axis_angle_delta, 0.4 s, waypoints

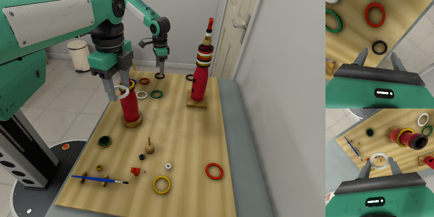R 511 -87 247, 1 0 -100, 33 94 0, 55. L 583 350 64, -1 0 -100, -34 94 0, 70. Base. Camera 659 -464 542, -5 73 -69, 100 8 1

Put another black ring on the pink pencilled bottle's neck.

right position: -0.5 7.0 5.0; rotation: 0.12 -0.15 -0.98 1.1; gripper: 4.5
left position: 0.0 0.0 0.0
base: 0.0 0.0 0.0
